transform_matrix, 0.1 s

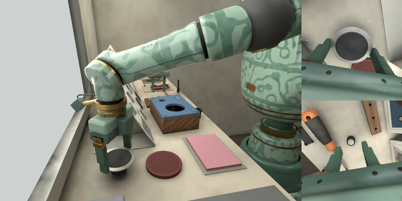R 488 -250 857, 0 0 -100, 100 -4 0, 44. L 635 266 857, 1 0 -100, -46 -89 -1, 88. Base. Camera 556 629 1145, -3 -93 -37, -100 4 -3
right matrix: 0.036 0.999 -0.004 0.488 0.999 -0.036 0.001 -0.250 0.001 -0.004 -1.000 0.857; gripper: 0.044
left matrix: 0.890 -0.456 0.007 0.635 -0.456 -0.890 0.003 0.266 0.005 -0.006 -1.000 0.857; gripper: 0.088
base: 0.000 0.000 0.000

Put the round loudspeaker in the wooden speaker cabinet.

right matrix: 0.036 0.999 -0.004 0.488 0.999 -0.036 0.002 -0.250 0.001 -0.004 -1.000 0.857
left matrix: 0.898 -0.440 0.006 0.625 -0.440 -0.898 0.003 0.259 0.004 -0.005 -1.000 0.895; gripper: 0.084
